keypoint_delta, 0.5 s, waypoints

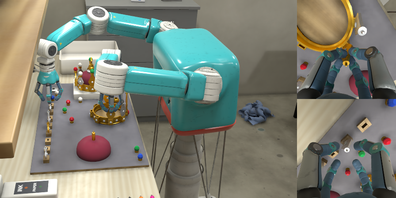R -370 734 1424, 1 100 0, 98 -1 17, 38, tips 0 -26 123, 26 0 123, 0 26 123, -26 0 123. L -111 733 1349, 0 100 -1, 99 0 17, 17, tips 0 14 122, 7 0 123, 0 -16 123, -6 0 123. Base. Camera 819, 2 45 89, 100 -5 0

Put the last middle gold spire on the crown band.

R500510501510500501489500498t500506500i495500500m500495500r505500500 L500500500486499498515499503t500498499i498500499m500503498r503500498 B500500500
